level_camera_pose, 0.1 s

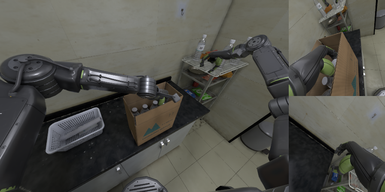R 393 286 570, -14 97 21, -51 -26 82, 47, tips 15 16 124, 23 78 126, 7 78 125, -10 40 66, -21 39 59. L 97 397 347, 12 99 -1, -53 5 -85, 19, tips 15 -29 124, 24 -61 124, 7 -65 125, -10 -43 56, -22 -41 51. Base. Head -7 43. Camera 1440, 0 68 73, 100 0 0
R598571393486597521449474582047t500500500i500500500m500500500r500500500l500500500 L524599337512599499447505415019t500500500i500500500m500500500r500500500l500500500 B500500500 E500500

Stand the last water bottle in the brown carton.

R598572393 L524607337512599499447505415004t502477492i498509497m499516493
